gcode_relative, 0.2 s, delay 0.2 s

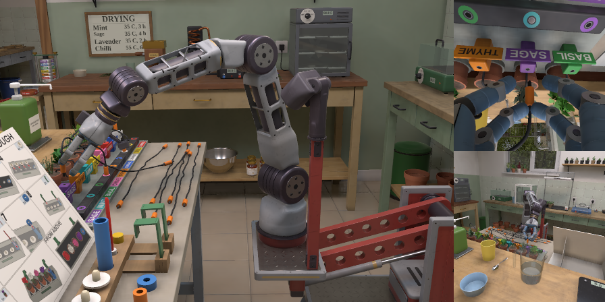R 870 291 923, 64 8 -76, -12 99 0, 30, tips 18 -23 147, 18 23 147, -18 9 145, -18 -9 144. Base. Camera 437 1382 1295, 3 -95 -30, -100 -2 -2

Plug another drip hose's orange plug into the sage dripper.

G91 G1 X0.4 Y-0.4 Z-4.0 A-0.1 B-0.4 C0.0 S30.4
